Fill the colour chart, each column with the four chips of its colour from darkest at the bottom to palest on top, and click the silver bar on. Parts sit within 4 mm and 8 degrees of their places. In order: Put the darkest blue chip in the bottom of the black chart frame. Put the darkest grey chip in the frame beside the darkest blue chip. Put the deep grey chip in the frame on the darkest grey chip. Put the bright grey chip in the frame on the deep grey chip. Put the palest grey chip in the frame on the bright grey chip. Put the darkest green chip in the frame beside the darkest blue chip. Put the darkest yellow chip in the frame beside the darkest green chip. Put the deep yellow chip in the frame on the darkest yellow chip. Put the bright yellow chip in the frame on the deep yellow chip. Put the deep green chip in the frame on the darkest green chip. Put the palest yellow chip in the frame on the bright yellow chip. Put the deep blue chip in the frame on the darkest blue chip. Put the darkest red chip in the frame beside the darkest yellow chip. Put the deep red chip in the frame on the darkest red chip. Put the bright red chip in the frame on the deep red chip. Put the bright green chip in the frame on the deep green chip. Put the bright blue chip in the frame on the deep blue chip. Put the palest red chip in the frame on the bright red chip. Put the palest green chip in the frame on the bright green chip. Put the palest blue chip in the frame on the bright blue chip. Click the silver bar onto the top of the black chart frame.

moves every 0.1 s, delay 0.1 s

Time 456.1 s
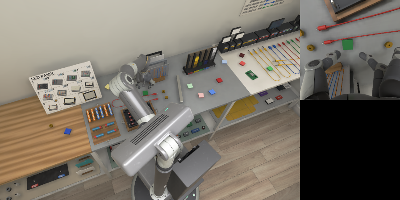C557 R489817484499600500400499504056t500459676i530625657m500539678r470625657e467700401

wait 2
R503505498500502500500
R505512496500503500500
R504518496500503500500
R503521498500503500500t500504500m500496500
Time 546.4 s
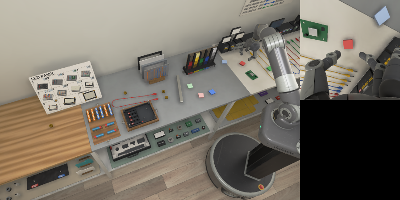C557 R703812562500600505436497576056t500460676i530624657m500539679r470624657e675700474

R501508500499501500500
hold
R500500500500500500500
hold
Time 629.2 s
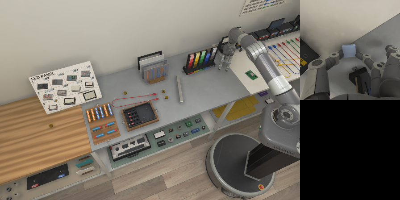C557 R661825564498600501474500404036t500468676i530608670m500527678r470607670e659715475

R500465496507505509500i500500499r500501500
R500462494509506511500t500504499i500502499r500502499
R499459492510506512500i500503498r500502499
R498457490511507512500
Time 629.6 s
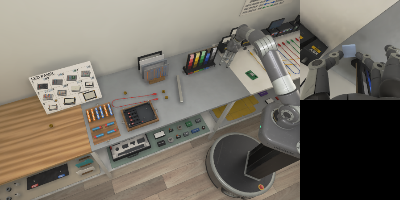C557 R661809563484598514465508407036t500468676i530607670m500527678r470607670e661699467

R497458488511507512500i500501499m500495499r500502499e520454469
R496459486510507512500i500501499r500502499
R496460485510507513500i500501499
R494461483511507513500
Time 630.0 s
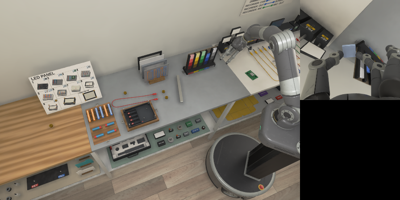C557 R659790558469589533453515413036t500468676i530609669m500527678r470610669e669679454

R493462480511507513500
R491463478511507513500
R489465477511507512500
R488467476511507512500
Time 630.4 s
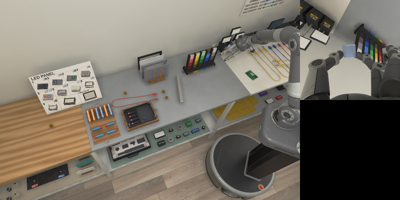C557 R655773549457574551440519423036t500468676i530609668m500527678r470610669e680664437

R487472476510506512500
R487477477509505510500
R487481478509505509500
R485484479508505509500
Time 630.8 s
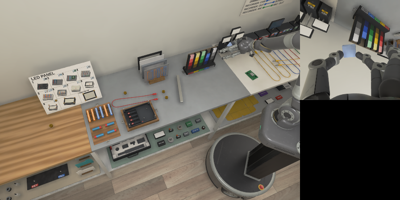C557 R649761539452558566430519432036t500468676i530609668m500527678r470610669e690656421

R484486480508505509500
R482490482508504509500
R479497485508504509500e488500496
R476501488508505509500e478503501
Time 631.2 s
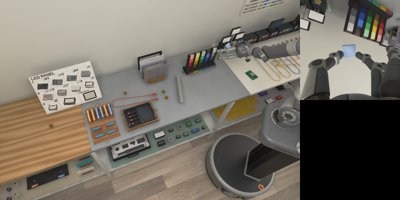C557 R642756530450543575422517439036t500468676i530609668m500527678r470610669e692654413

R472506495509506509500e467508511
R472515507510507510500e455517530
R473523517511507511500e451527547
R477527524511507512500e457535556
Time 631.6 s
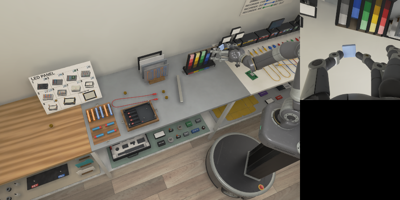C557 R630760530453526584415512449036t500468676i530609668m500527678r470610669e679657418

R481526526511506512500e465540558
R484523525511506511500e469542551
R486521524509505510500e472541541
R489517520507504508500
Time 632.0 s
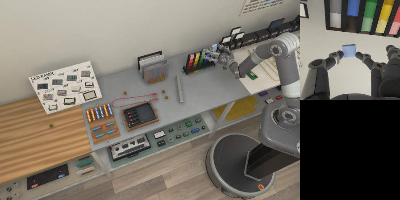C557 R622770541459505591409505459036t500468676i530609668m500527678r470610669e663673441

R493513516505503506500
R496508510503501503500
R497504506502500501500
hold
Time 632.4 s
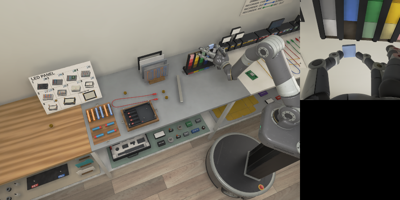C557 R619775548462496593407501462036t500468676i530609668m500527678r470610669e655684450

hold
hold
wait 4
R500503502501501501500
R499507503502501502500
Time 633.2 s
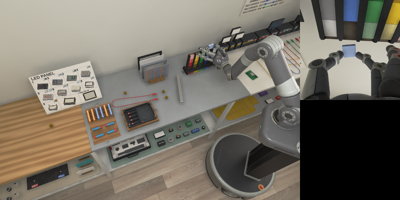C557 R619775548462496593407501462036t500468676i530609668m500527678r470610669e655685451

R499508502
R500506501
R500503500500500501500
R498501500499500503500
